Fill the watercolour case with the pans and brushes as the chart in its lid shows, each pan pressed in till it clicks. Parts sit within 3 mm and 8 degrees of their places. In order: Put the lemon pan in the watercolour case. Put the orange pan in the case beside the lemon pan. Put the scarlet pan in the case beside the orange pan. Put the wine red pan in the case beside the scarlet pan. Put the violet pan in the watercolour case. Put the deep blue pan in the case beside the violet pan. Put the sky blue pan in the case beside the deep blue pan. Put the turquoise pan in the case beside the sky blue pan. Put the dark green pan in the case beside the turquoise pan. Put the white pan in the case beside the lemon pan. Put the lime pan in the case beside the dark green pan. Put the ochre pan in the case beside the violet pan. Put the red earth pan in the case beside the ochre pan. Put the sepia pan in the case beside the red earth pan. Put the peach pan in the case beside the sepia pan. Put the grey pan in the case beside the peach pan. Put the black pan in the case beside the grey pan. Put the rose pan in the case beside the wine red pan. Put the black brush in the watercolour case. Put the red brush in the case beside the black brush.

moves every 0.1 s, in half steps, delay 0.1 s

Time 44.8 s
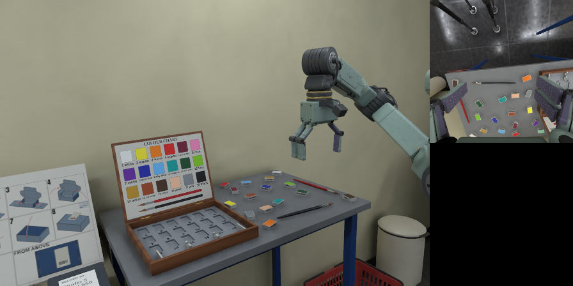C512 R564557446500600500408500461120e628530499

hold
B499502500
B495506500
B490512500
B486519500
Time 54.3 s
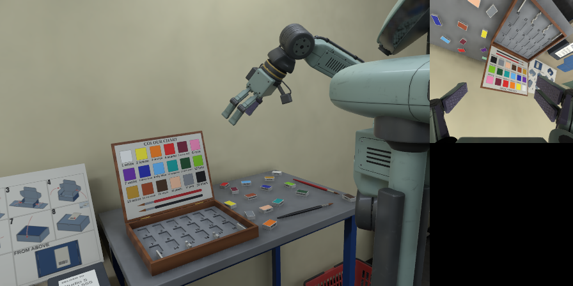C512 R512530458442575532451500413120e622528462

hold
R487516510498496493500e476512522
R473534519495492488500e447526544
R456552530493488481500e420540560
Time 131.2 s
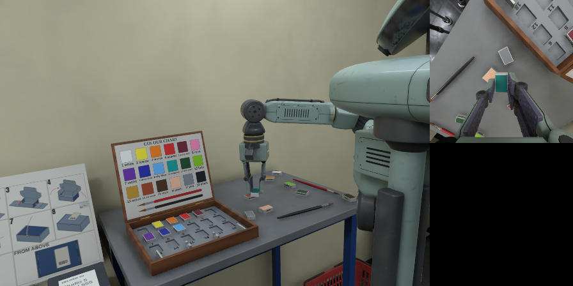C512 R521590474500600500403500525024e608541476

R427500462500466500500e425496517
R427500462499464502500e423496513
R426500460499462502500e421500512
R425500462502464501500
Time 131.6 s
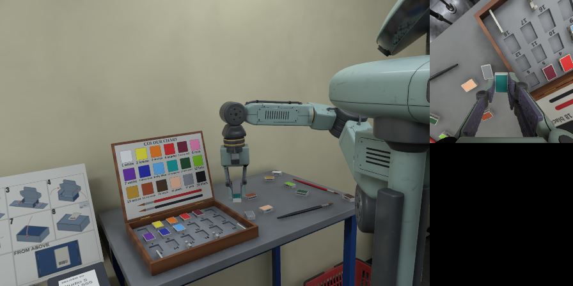C512 R505589466501600499400501499024e591541479

R425500462502464501500
R426498460499464502500
R426500460499462502500e419504496
R427502462502464501500
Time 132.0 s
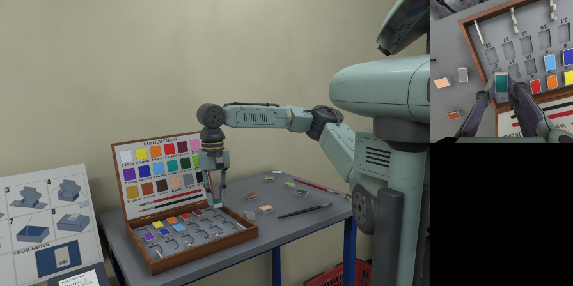C512 R489589457501600499404500472024e573542479

R435512465502468501500
R447526473499474502500
R467532483499484502500
R485528493
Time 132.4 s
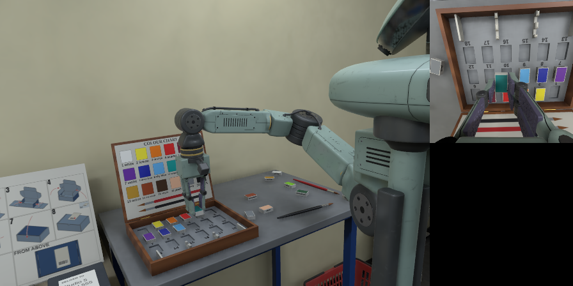C512 R476594450500600499413500451024e561545478

R498520499
R502512501
R502506501
R500502500
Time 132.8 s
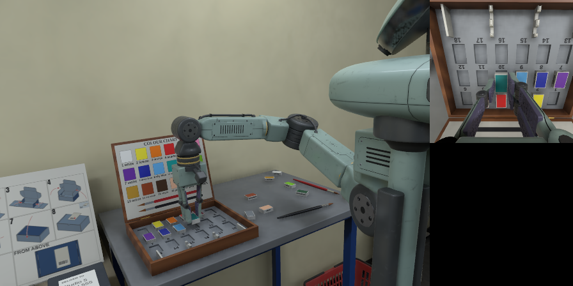C512 R475597450500600500413500451024e560547479

hold
hold
R500508500500498500500
R499518502e500502500
R499520502
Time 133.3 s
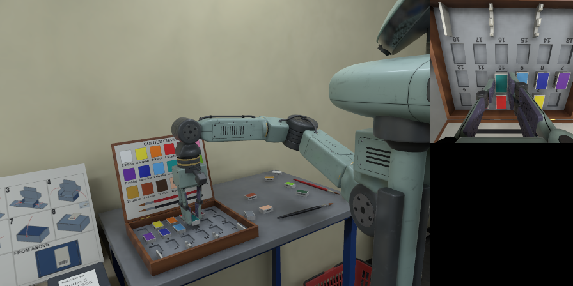C512 R475599450500600500413500450024e560548479

R500516500
R501514498
R500516500
R500522500
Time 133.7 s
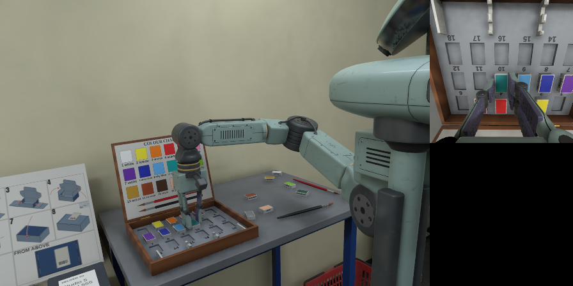C512 R475601450500600500413500450024e561548479

R500530500
R500534500
R500530500
R500514500
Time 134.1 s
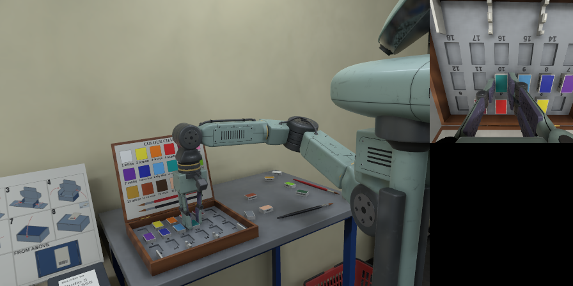C512 R475601450499600500413499450024e561549479

R500500500
R500496500
hold
hold
R498496499500500500510
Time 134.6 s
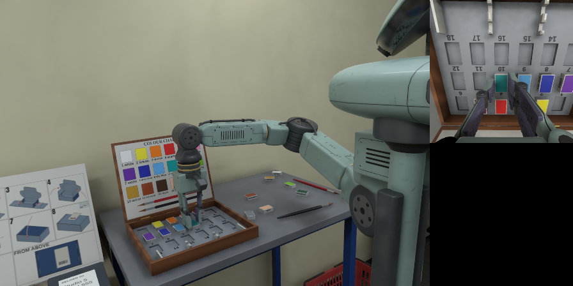C512 R475601450500600500413500450024e561549479

R498496499500500500506
hold
hold
R502492501
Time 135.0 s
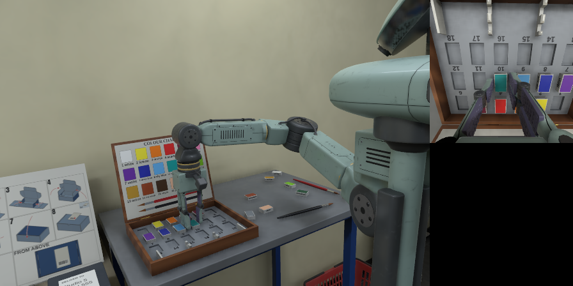C512 R475601450500600500413499450030e560549479

R502480501
R512466508500498500500e514476496
R533456517500496500500e534474500
R558458534500492500500
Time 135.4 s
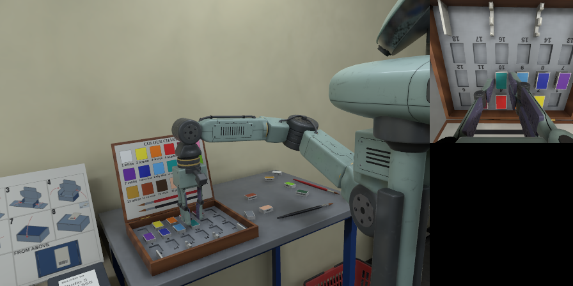C512 R478594452500600500414499449030e564545479

R582476549500490500500
R594494556501488498500
R597500556501488498500e601514508
R597500556498488499500e602514501
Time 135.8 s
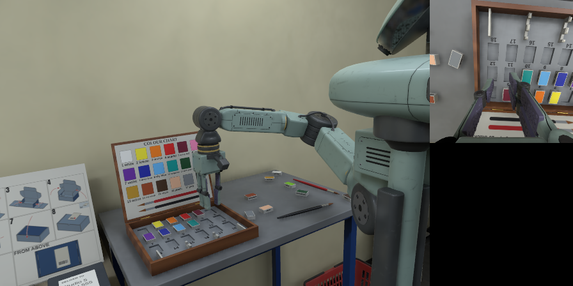C512 R494591461499600500418500443030e584547481

R598500558498488499500e600518496
R598500558500488497500e602502485
R599502556501486498500e604490473
R598500555501486498500e596500471
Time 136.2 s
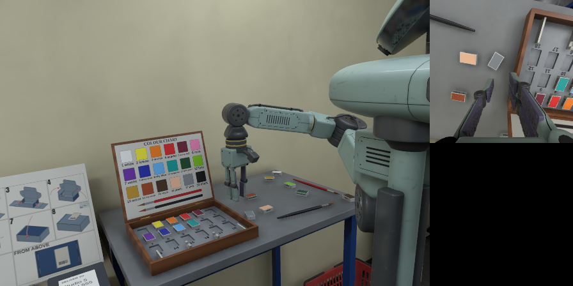C512 R515591474500600500423500436030e606548478

R598500558500488500500e591512470
R597502556498488499500e586496461
R598502558500488497500e582494457
R598500558501488498500e573502457
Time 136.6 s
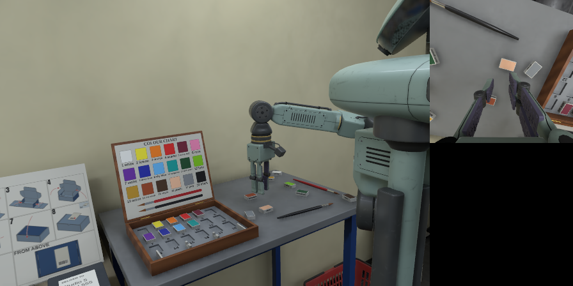C512 R539591487500600500431500428030e626549470

R597500556500488500500e567492452
R597500556500488500500e562492453
R598500558501486498500e554504459
R585510552501488498500
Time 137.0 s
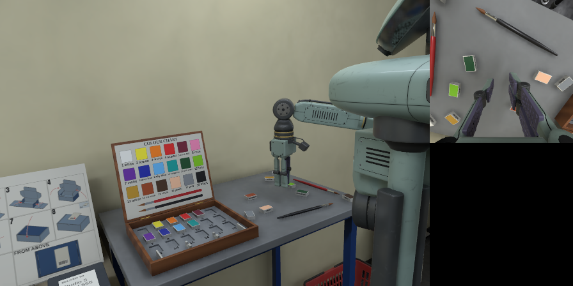C512 R559591499499600500438499422030e639549461

R570522541501492498500e532520478
R542526525501494498500e520498480
R518522510e510486485
R504516501e502484491
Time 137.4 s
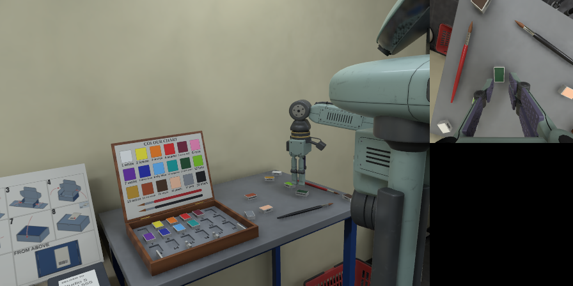C512 R570596505500600500442500419030e644551457

R500510500
hold
R497502500
hold
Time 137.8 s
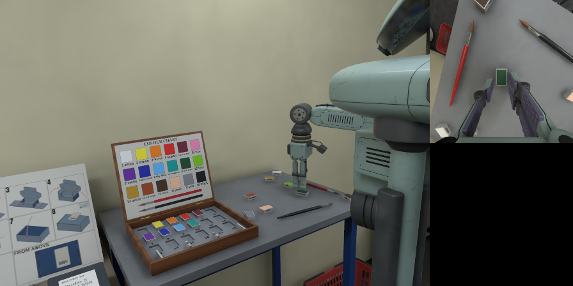C512 R570597505500600500442500419030e644550456

hold
hold
R501514498500502500506
R504528498
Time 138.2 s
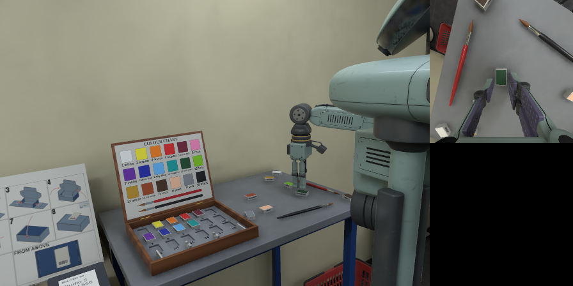C512 R570598505500600500441500419032e645550456

R504530498499502502500
R501526498
R500516500
hold
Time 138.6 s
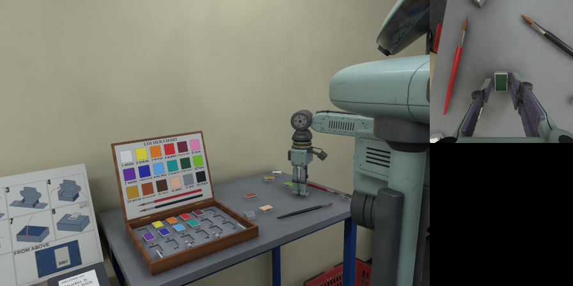C512 R570604505499600500440499420036e646554456

R500500500
hold
R500500500500500500479
hold
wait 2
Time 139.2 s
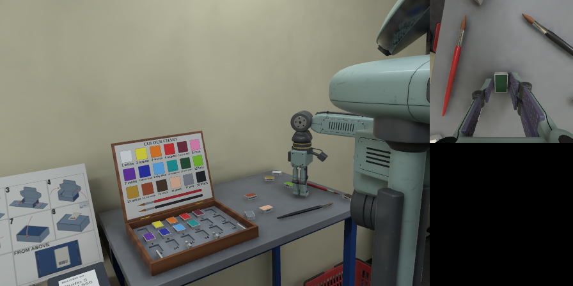C512 R570604505499600500440499420028e646554456

hold
hold
hold
hold
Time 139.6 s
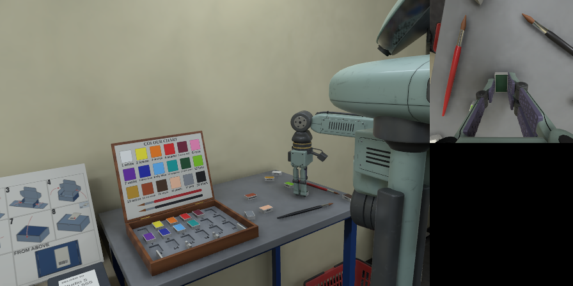C512 R570604505499600500440499420024e646554456

R500498500
R500488500
R498476499
R490454494500502500500e490470499
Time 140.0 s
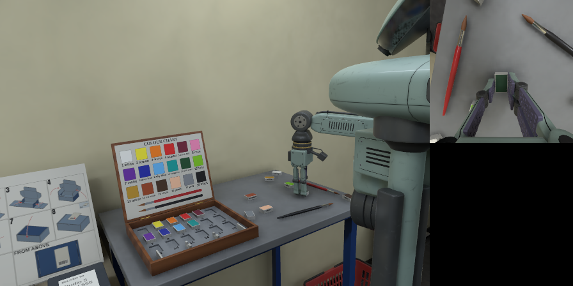C512 R570602505499600500440499420024e645553456

R478436486e482460503
R452442473500506497500e471460512
R426464458498512499500e458462522
R409484449500514500500e451466527
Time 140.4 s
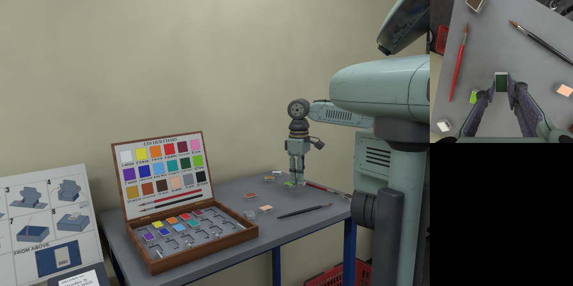C512 R560590499500600500437500423024e639544459

R409494449500512500500e450472528
R408498448500512500500e446474530
R406502446499512502500e439494540
R409502446499514502500e435510545
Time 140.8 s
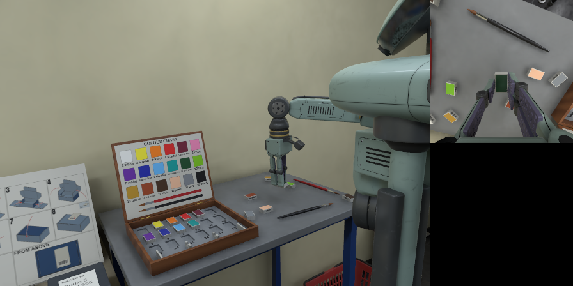C512 R541589488501600500430501429024e627539466

R406500446499514502500
R408500448502512501500e423502537
R408500448502512501500e417510539
R406500446499514502500e413502531
